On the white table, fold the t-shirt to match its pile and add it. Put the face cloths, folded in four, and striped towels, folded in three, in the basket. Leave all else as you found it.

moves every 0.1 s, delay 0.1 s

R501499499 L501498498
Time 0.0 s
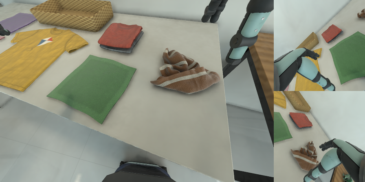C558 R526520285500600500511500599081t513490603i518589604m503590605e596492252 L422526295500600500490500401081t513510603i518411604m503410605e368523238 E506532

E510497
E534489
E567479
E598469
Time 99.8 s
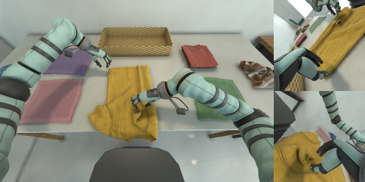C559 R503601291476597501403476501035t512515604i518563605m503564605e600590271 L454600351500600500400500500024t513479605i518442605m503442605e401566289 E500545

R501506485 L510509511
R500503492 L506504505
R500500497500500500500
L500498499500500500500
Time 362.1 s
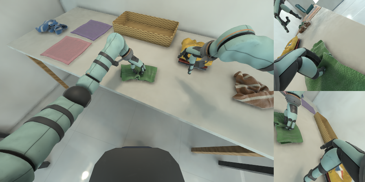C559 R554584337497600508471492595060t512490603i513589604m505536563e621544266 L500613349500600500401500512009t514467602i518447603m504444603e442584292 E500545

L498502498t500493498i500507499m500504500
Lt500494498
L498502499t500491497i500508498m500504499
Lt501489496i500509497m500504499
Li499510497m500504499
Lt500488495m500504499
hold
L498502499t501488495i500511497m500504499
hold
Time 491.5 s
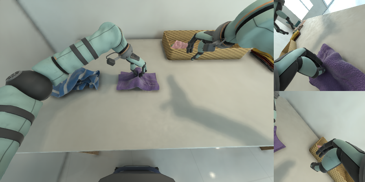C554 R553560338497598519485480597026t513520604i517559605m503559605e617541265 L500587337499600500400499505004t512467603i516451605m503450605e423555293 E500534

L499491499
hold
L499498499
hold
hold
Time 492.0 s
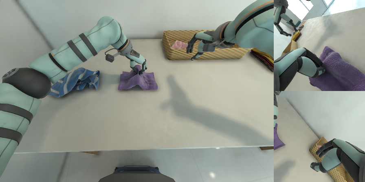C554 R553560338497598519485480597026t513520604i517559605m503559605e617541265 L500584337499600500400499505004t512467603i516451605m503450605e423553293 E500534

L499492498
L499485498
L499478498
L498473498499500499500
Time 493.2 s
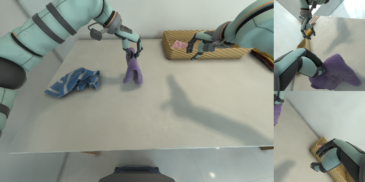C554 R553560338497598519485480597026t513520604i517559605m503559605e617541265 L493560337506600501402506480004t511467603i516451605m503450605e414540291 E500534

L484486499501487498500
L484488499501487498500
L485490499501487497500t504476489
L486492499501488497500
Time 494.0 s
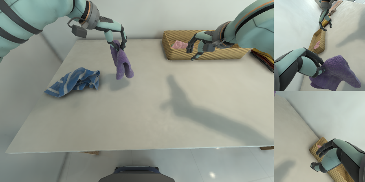C554 R553560338497598519485480597026t513520604i517559605m503559605e617541265 L481552338511599511418515444003t511466603i520452605m504449605e398536283 E500534

L487494499503488498500e487494490
L487494499504487498500
L487494499504487498500
L487494499504488498500
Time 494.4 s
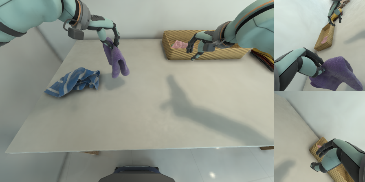C554 R553560338497598519485480597026t513520604i517559605m503559605e617541265 L476550338512598517430520432003t510466603i520452605m504449605e394533279 E500534

L488494499503488498500
L488494499503487498500
L487494499504487498500
L487495499504487497500
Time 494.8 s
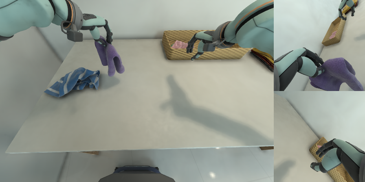C554 R553560338497598519485480597026t513520604i517559605m503559605e617541265 L470548339511596525447527420003t509466603i520452605m504449605e389531274 E500534

L487496499504487497500
L488496499504487498500
L488496499503488498500
L488496499503488498500
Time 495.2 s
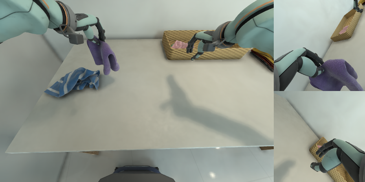C554 R553560338497598519485480597026t513520604i517559605m503559605e617541265 L465547339509594532463533413003t509466603i520453605m504448606e387530272 E500534

L487496499504487498500
L488497499504487498500
L488497499503487498500
L488497499503488498500m500511495
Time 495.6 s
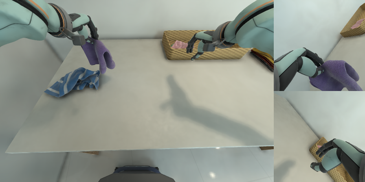C554 R553560338497598519485480597026t513520604i517559605m503559605e617541265 L458546339505592539483539409002t508466603i520453604m504448606e385529270 E500534

L489498499503489499500
L490499499503490499500
L493498499502492499500
L495498499502495499500
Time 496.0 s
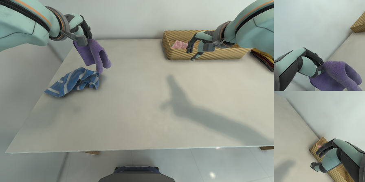C554 R553560338497598519485480597026t513520604i517559605m503559605e617541265 L454546340501590543498543410002t507465603i520453604m505448606e385528270 E500534

L498498499501497499500
L499498499500499500500
hold
hold
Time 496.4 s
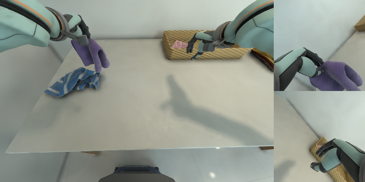C554 R553560338497598519485480597026t513520604i517559605m503559605e617541265 L453546340500590543500543410002t507465603i520453604m505448606e385528270 E500534

hold
hold
L501499498
hold
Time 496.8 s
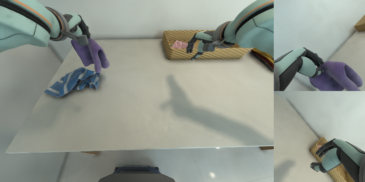C554 R553560338497598519485480597026t513520604i517559605m503559605e617541265 L453546340500590543500543410002t507465603i520453604m505448606e385528270 E500534

hold
hold
hold
hold
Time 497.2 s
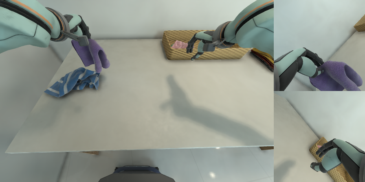C554 R553560338497598519485480597026t513520604i517559605m503559605e617541265 L454546340500590543500543410002t507465603i520453604m505448606e385528270 E500534

hold
hold
hold
B500497500
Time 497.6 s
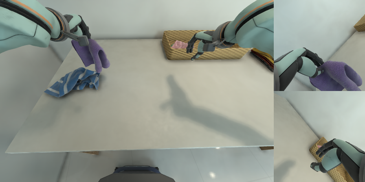C554 R553560338497598519485480597026t513520604i517559605m503559605e617541265 L454546340500590543500543410002t507465603i520453604m505448606e385528270 E500534

B501491500
L502498499 B502484501
B503476501
B504468501
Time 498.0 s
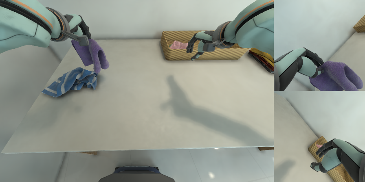C554 R554560338497598519485480597026t513520604i517559605m503559605e617541265 L454546340500590543500543410002t507465603i520453604m505448606e385528270 E500534

R503499499500500500500 B505460501
B505454501
B505449501
B506444501
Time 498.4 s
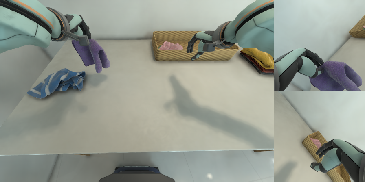C554 R554560338497598519485481597026t513520604i517559605m503559605e617541265 L454546340500590543500543410002t507465603i520453604m505448606e386528270 E500534

B507440502
B508436502
B508433502
B508432501
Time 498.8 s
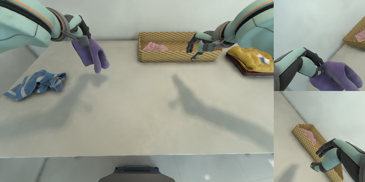C554 R553560338497598519485481597026t513520604i517559605m503559605e617541265 L454546340500590543500543410002t507465603i520453604m505448606e385528270 E500534

B508431501
B508431502
B507432502
B507434502
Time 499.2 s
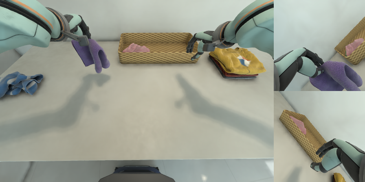C554 R553560338497598519485481597026t513520604i517559605m503559605e617541265 L454546340500590543500543410002t507465603i520453604m505448606e385528270 E500534

B507437502
B507441501
B507445501
B506451501
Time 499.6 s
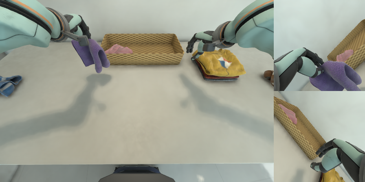C554 R553560338497598519485481597026t513520604i517559605m503559605e613541265 L454546340500590543500543410002t507465603i520453604m505448606e382528270 E500534

B505457501
B504464501
B503470501
B502478501
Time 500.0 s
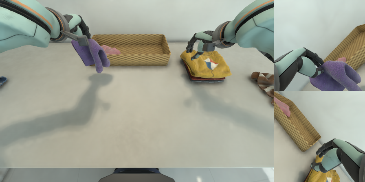C554 R553560338497598519485480597026t513520604i517559605m503559605e614541265 L453546340500590543500543410002t507465603i520453604m505448606e383528270 E500534

B502486501
B501494500
hold
hold
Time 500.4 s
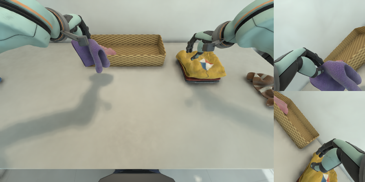C554 R553560338497598519485481597026t513520604i517559605m503559605e616541265 L453546340500590543500543410002t507465603i520453604m505448606e384528269 E500534

hold
hold
hold
hold
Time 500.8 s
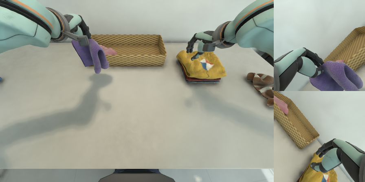C554 R553560338497598519485481597026t513520604i517559605m503559605e617541265 L454546340500590543500543410002t507465603i520453604m505448606e385528270 E500534

hold
hold
hold
hold
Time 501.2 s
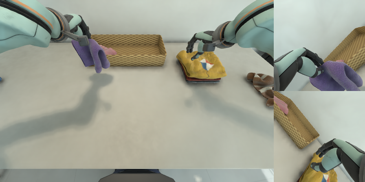C554 R553560338497598519485481597026t513520604i517559605m503559605e617541265 L454546340500590543500543410002t507465603i520453604m505448606e385528270 E500534

hold
hold
L502496503501500500500
L504493508502500500500
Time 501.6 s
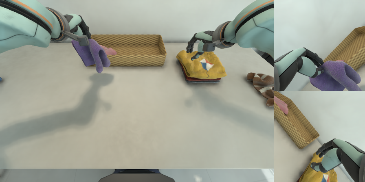C554 R553560338497598519485481597026t513520604i517559605m503559605e617541265 L454546340500590544500544410002t507465603i520453604m505448606e386528270 E500534

L506490514503500500500
L507488519503500500500
L509488524504501500500
L510487527505501500500
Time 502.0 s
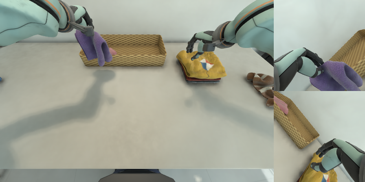C554 R553560338497598519485481597026t513520604i517559605m503559605e617541265 L457542349500588548499548412002t507465603i520453604m505448606e391529275 E500534

L510488528505500500500
L511490529506500500500
L511493529506501499500
L510495529506501499500
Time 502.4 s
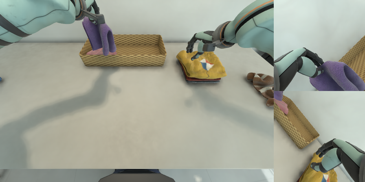C554 R553560338497598519485481597026t513520604i517559605m503559605e617541265 L462538363501585553499553416002t507465603i520453604m505448606e398531282 E500534

L510497529507501500500
L510499530508502500500e519506512
L510501531508503499500
L510502531509504499500
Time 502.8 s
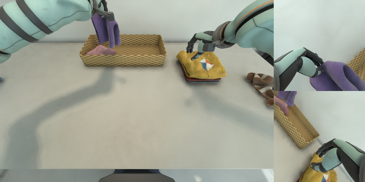C554 R553560338497598519485480597026t513520604i517559605m503559605e617541265 L467538377503579561497561421002t507465603i520453604m505448606e406534287 E500534

L510504531509504499500
L509505531509503499500
L509507530509503500500
L508508527509503500500
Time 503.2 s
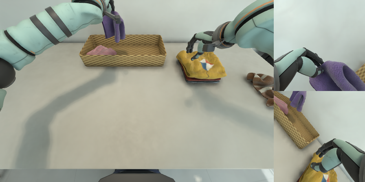C554 R553560338497598519485481597026t513520604i517559605m503559605e617541265 L471540390506572569494570428002t507465603i520453605m505448606e413538290 E500534

L506509524508504499500
L505511523508504498500
L504517521508504498500
L503523518508505499500
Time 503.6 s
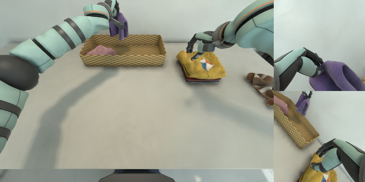C554 R553560338497598519485481597026t513520604i517559605m503559605e617541265 L474546403512562577491578438002t508465603i520453605m505448606e424546294 E500534

L503525515508505499500
L502524512507504499500
L501518507505502499500
L500513503503501499500
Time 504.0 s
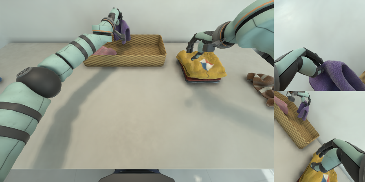C554 R553560338497598519485481597026t513520604i517559605m503559605e617541265 L476557409517555582489584446002t508464603i520453605m504448606e433555294 E500534

L499505499
L499500497
hold
hold
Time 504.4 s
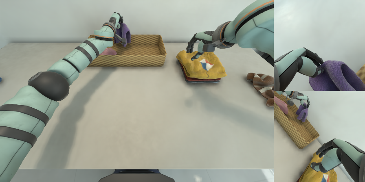C554 R553560338497598519485481597026t513520604i517559605m503559605e617541265 L476559410518554582489584447002t508464603i520453605m504448606e435557294 E500534

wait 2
L498496496
L498495495500501500500
L498496495
hold
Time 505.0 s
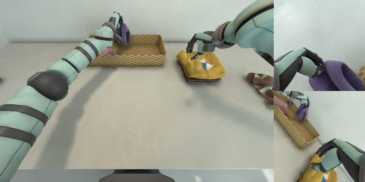C554 R553560338497598519485481597026t513520604i517559605m503559605e617541265 L476559410518554582488584447002t508464603i520453605m504448606e433557294 E500534

hold
hold
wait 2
L499500497
L499505498500500500500
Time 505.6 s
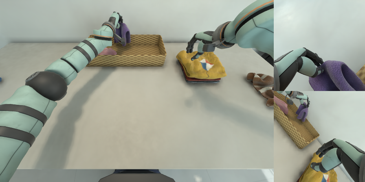C554 R553560338497598519485481597026t513520604i517559605m503559605e617541265 L476559410519554582488584447002t508464603i520453605m504448606e433557294 E500534

L499510499
L498513498499501501500
L498512497498501501500
L498508496497501500500
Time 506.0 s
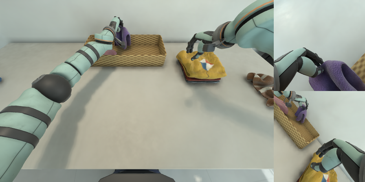C554 R553560338497598519485481597026t513520604i517559605m503559605e617541265 L475565410519556581487583446002t508464603i520453605m504448606e436560294 E500534

L496504495496502501500
L494501493494502502500
L491501490493502502500
L489501488493502502500
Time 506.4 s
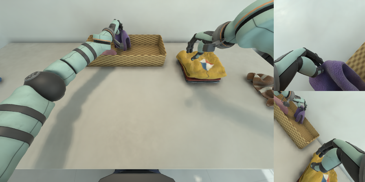C554 R553560338497598519485481597026t513520604i517559605m503559605e617541265 L474568409520562576484579440002t508465603i520453605m504448606e432557294 E500534

L488501488492502502500
L488500488492502502500
L489500488493503501500
L489501488493503502500e491475498
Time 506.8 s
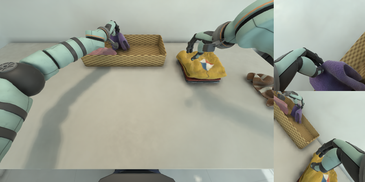C554 R553560338497598519485481597026t513520604i517559605m503559605e617541265 L469569404520571567479570432002t508465603i520453605m504448606e420547293 E500534

L490500489492502502500e496472499
L490499490492502502500
L491500490493502503500
L489499489493502503500
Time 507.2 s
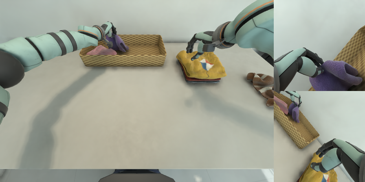C554 R553560338497598519485481597026t513520604i517559605m503559605e617541265 L464570400519579559475562426002t508465603i520453604m504448606e417536292 E500534

L489500489493502502500
L489499489493502502500
L490500489492502503500
L489500489492502503500
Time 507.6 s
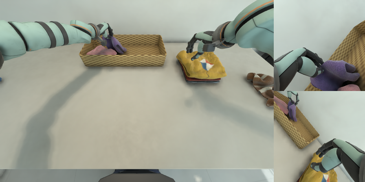C554 R553560338497598519485481597026t513520604i517559605m503559605e617541265 L460571396518585549470552420002t508465603i520453604m504448606e419524290 E500534

L488499488493502503500
L488500488493501503500
L488501488493501503500t507477489
L488501488493502503500
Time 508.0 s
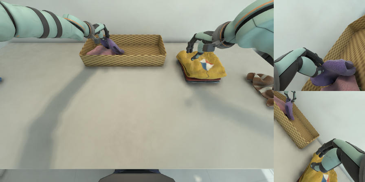C554 R553560338497598519485481597026t513520604i517559605m503559605e617541265 L455571392516590541467544417002t508466603i520453604m504449605e423516288 E500534

L487501488493502503500
L486502487493502503500
L486502488493502503500
L487502488493502503500i497514494
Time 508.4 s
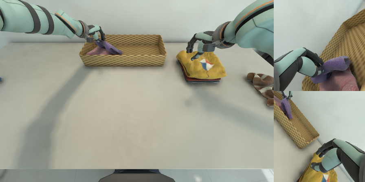C554 R553560338497598519485481597026t513520604i517559605m503559605e617541265 L450572387513594531462534414002t508466603i520454604m504449605e423511286 E500534

L487502488493502503500
L488502489493503503500
L488503490494503503500
L488504489494503503500
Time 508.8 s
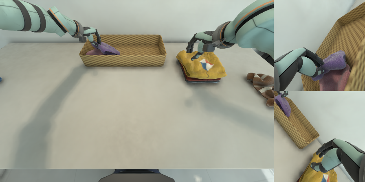C554 R553560338497598519485481597026t513520604i517559605m503559605e617541265 L444574382510598520457522412002t508466604i520454604m504449605e419510285 E500534

L489504490494503503500t507475488
L491503492495502503500
L494502493496501502500
L496501495497501502500e497508502
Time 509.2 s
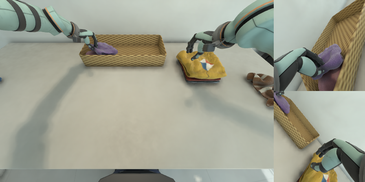C554 R553560338497598519485481597026t513520604i517559605m503559605e617541265 L440577378506599512454514412002t508467604i520454604m504449605e418511285 E500534

Le498508503
hold
L500497498
hold
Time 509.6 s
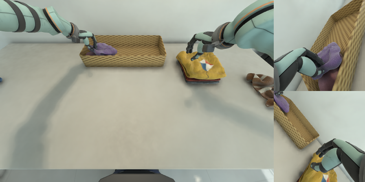C554 R553560339497598519485480597026t513520604i517559605m503559605e617542265 L439577378505599511453512413002t508467604i520454604m504449605e417512285 E500534

hold
hold
L500499499
L501499500
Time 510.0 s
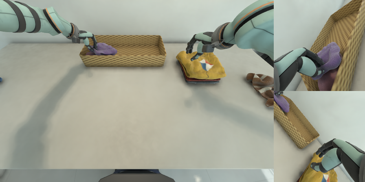C554 R553560339497598519485481597026t513520604i517559605m503559605e617541265 L439577378505599511453512413002t508467604i520454604m504449605e417512285 E500534

hold
L500499499
hold
hold
L499499497
